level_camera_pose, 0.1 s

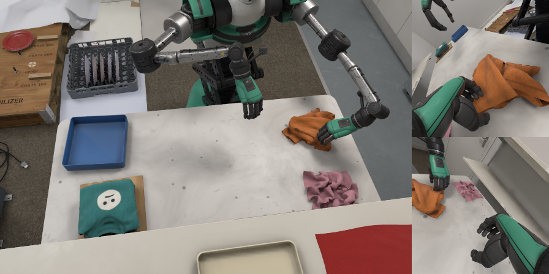R 178 907 697, 0 100 0, 50 0 -87, 40, tips 15 20 124, 21 74 125, 4 74 125, -13 75 121, -28 77 109. L 515 1059 671, 1 100 0, 100 -1 3, 40, tips 15 -19 124, 21 -74 125, 4 -74 125, -12 -74 121, -28 -76 109. Base. Camera 1093, 1 85 53, 100 -2 0
R544727424500600500550500413040t500500500i500500500m500500500r500500500l500500500 L629765418501600500600499503040t500500500i500500500m500500500r500500500l500500500 B500500500

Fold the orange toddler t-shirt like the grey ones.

Lt500501500i500501500r500499500l500499500
